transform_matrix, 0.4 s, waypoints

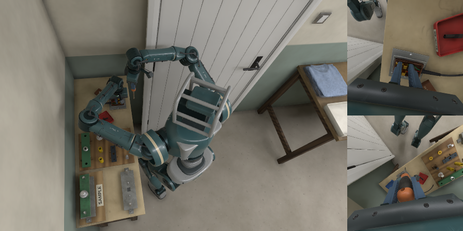R 382 100 303, -1 1 -100, -68 74 1, 33. L 475 155 36, -1 0 -100, 43 90 0, 18. Base. Camera -208 466 1307, 29 -38 -88, -59 -79 15
right matrix: -0.736 -0.676 -0.007 0.382 -0.676 0.736 0.010 0.100 -0.001 0.012 -1.000 0.303; gripper: 0.033
left matrix: -0.902 0.431 -0.009 0.475 0.431 0.902 0.003 0.155 0.009 -0.002 -1.000 0.036; gripper: 0.018
base: 0.000 0.000 0.000

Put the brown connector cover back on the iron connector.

right matrix: -0.736 -0.677 -0.007 0.382 -0.677 0.736 0.010 0.100 -0.002 0.012 -1.000 0.303; gripper: 0.000
left matrix: -0.980 0.197 -0.006 0.509 0.197 0.980 0.008 0.167 0.007 0.006 -1.000 0.076
